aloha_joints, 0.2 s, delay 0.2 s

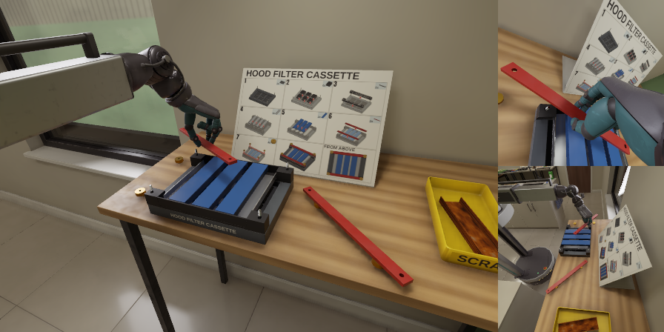R joints 19 90 259 -18 -63 35, 822 -299 123, -5 6 -100, 65 -76 -8, 18, tips 15 31 122, 23 64 123, 7 64 123, -8 29 64, -17 31 56. Torso joints 710. Base. Camera 173 -515 425, 85 13 -50, 12 -99 -6
[0.324, 1.574, 0.259, -0.320, -1.098, 0.618, 0.19, 0.015, 0.031, 0.122, 0.023, 0.064, 0.123, 0.007, 0.064, 0.123, -0.008, 0.029, 0.064, -0.017, 0.031, 0.056, 0.710, 0.000, 0.000, 0.000]

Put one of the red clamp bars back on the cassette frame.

[0.497, 1.569, 0.288, 0.102, -1.000, -0.188, 0.03, 0.016, 0.041, 0.119, 0.023, 0.059, 0.122, 0.006, 0.059, 0.121, -0.008, 0.029, 0.062, -0.016, 0.030, 0.058, 0.710, 0.000, 0.000, 0.000]
